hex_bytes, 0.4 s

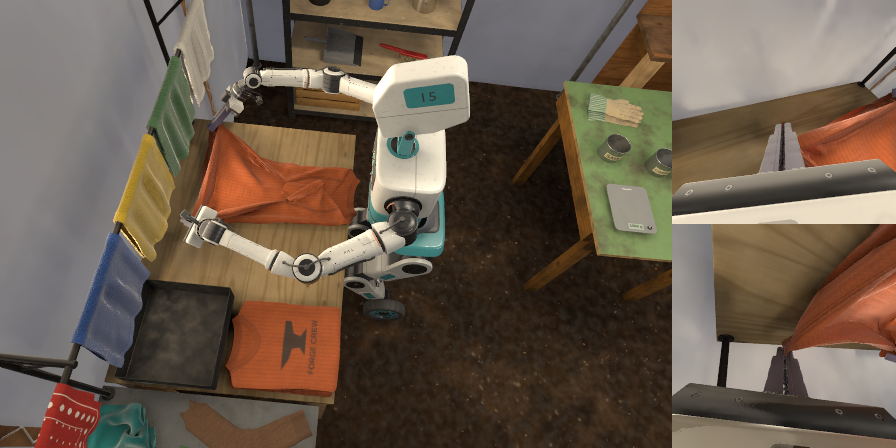R -404 1402 1123, -65 66 -37, 25 -27 -93, 3. L -443 1403 718, -57 65 50, 39 -32 86, 4. Base. Camera 2304, 5 89 45, 100 -6 0

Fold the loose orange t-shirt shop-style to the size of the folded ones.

75B9278758A67BC7AFFD189B9218708CB84287EF49800800800
